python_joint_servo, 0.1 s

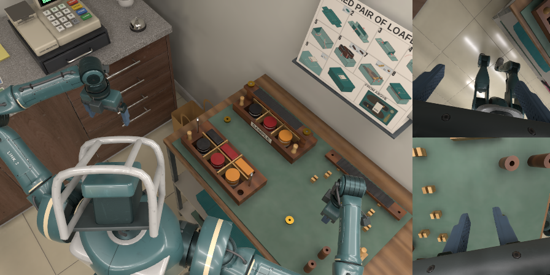R joints 91 100 -80 105 -87 100 -60, 312 -531 156, 0 1 -100, -90 43 0, 36. L joints 149 48 -116 108 131 -98 54, 356 217 344, 0 0 -100, 0 -100 0, 110. Torso joints 384. Base. Camera -206 -276 1254, 53 16 -83, 28 -96 0
right.servo_j([1.582, 1.746, -1.405, 1.828, -1.521, 1.740, -1.042])
right.gripper.move(0.036)
left.servo_j([2.605, 0.834, -2.033, 1.885, 2.295, -1.718, 0.945])
left.gripper.move(0.110)
torso.move(0.384)
base.move(0.000, 0.000, 0.000)

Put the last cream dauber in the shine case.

right.servo_j([1.599, 1.802, -1.441, 1.713, -1.553, 1.726, -1.216])
left.servo_j([2.605, 0.834, -2.033, 1.886, 2.294, -1.716, 0.945])
torso.move(0.385)
